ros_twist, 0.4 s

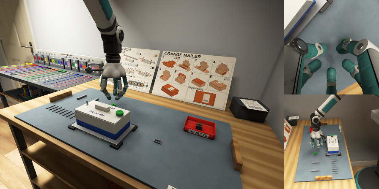R 697 1 90, 0 0 -100, 94 -34 0, 38, tips 0 -27 146, 26 -9 146, 16 22 147, -16 22 147, -26 -8 147. Base. Camera 166 -254 338, 90 21 -38, 25 -97 5

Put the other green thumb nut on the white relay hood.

twist: {linear: {x: 0.066, y: 0.038, z: -0.057}, angular: {x: 0.01, y: 0.00, z: 1.15}}
gripper: {position: 0.038}
thumb: {thumb_x: 0.000, thumb_y: 0.000, thumb_z: 0.000}
index: {index_x: 0.000, index_y: 0.000, index_z: 0.000}
middle: {middle_x: 0.000, middle_y: 0.000, middle_z: 0.000}
ring: {ring_x: 0.000, ring_y: 0.000, ring_z: 0.000}
little: {little_x: 0.000, little_y: 0.000, little_z: 0.000}
cmd_vel: {linear: {x: 0.000, y: 0.000}, angular: {z: 0.000}}
